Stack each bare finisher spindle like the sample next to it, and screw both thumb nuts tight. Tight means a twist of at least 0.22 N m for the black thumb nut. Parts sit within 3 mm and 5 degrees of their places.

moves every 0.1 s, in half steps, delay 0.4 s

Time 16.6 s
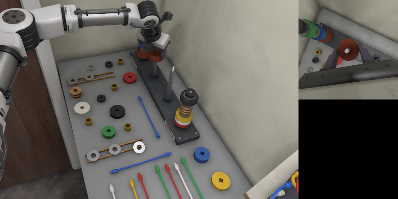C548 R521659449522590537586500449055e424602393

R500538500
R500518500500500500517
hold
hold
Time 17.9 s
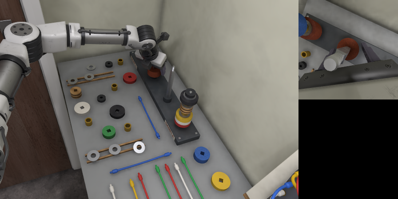C548 R520677447522591537586500449072e423611394

R395502520503492497500e412498473
R397500527505492498500e421494470
R399502532504490500500
R401502538504490500500
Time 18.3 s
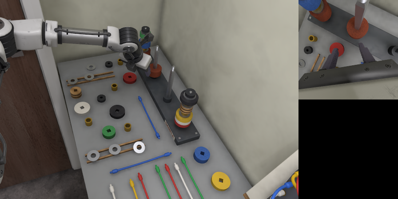C548 R504674441521589539588500453058e406607391

R405504544503492497500
R409504550503492497500
R420502553504492500500e464502478
R430502550504492500500e478502486
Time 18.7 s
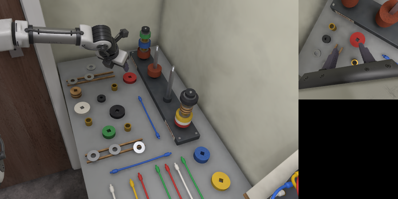C548 R482674447520588544591500458058e389607385

R442506543503494499500e481502488
R452510536503496499500e488508493
R468514528503496499500
R480516515
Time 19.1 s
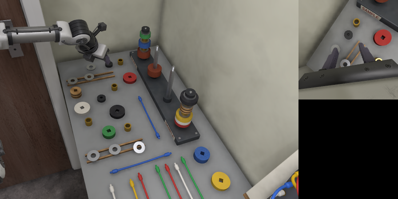C548 R463675457519586547593500464058e378608380

R491510507502498501500
hold
R502500501
hold
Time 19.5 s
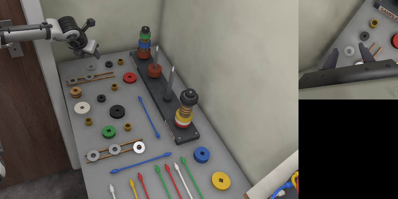C548 R453677465518585550595500467058e375610378

hold
hold
R502522496
R502546494
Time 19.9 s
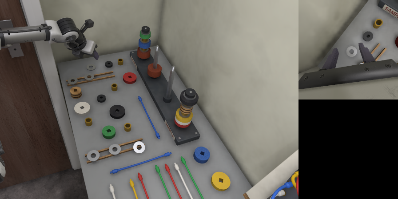C548 R452678466517585550595500468058e375611378

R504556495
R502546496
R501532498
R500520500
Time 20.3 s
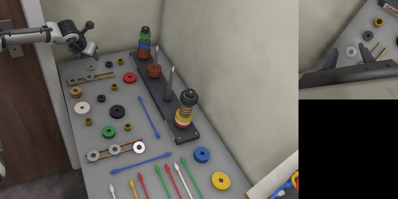C548 R452681465517585550595500468058e375612378

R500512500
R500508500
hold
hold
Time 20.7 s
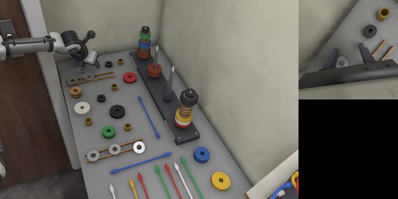C548 R453690465517585550595500468058e376618378

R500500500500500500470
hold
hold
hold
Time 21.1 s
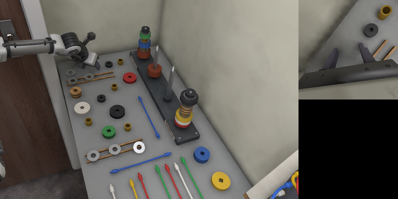C548 R453691465517585550595500468058e376619378

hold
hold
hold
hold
